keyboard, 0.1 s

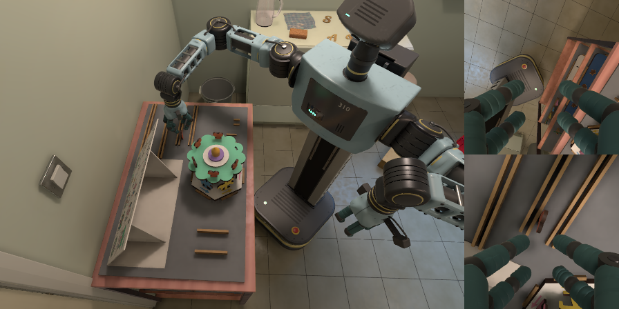R -213 816 657, 0 100 0, 89 0 46, 22, tips 19 -19 131, 19 19 131, -19 19 131, -19 -19 131. L 301 629 202, 0 100 0, -94 0 -33, 33, tips 19 25 131, 19 -25 131, -19 -25 131, -19 25 131. Base. Camera 936, 0 84 54, 100 0 0

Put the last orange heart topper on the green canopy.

R> a1 f1 w1
